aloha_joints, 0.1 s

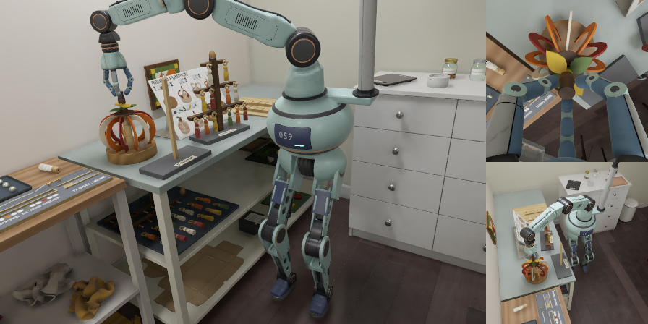R joints 60 54 45 6 78 -165, 330 -581 1015, -1 1 -100, -24 97 1, 29, tips 0 -23 146, 19 11 147, -20 11 146. Torso joints 288. Base. Camera 1178 566 1283, -75 -53 -40, -55 83 -7
[1.049, 0.939, 0.788, 0.106, 1.363, -2.883, 0.21, 0.000, -0.023, 0.146, 0.019, 0.011, 0.147, -0.020, 0.011, 0.146, 0.288, 0.000, 0.000, 0.000]

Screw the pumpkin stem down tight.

[1.049, 0.939, 0.789, 0.106, 1.363, -2.880, 0.15, 0.000, -0.019, 0.146, 0.015, 0.009, 0.147, -0.017, 0.009, 0.146, 0.288, 0.000, 0.000, 0.000]
